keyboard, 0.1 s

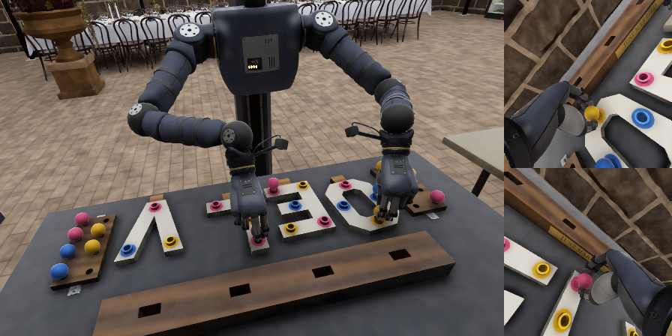R -17 491 454, 0 100 0, 20 0 -98, 26, tips 15 26 124, 23 67 125, 6 68 125, -10 42 58, -21 41 53. L 294 491 500, 0 100 0, 17 -1 99, 26, tips 15 -25 125, 24 -66 126, 6 -66 126, -10 -41 63, -22 -40 57. Base. Camera 553, -3 57 82, 100 6 0

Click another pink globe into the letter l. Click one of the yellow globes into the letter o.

R> f4 x18 thumb 2 12 -6 index -1 -6 -3 middle -1 -5 -3 ring 0 0 -1 L> f4 x18 thumb 2 -12 -5 index -1 6 -2 middle -1 6 -3 ring 0 0 -1 little 0 0 -1
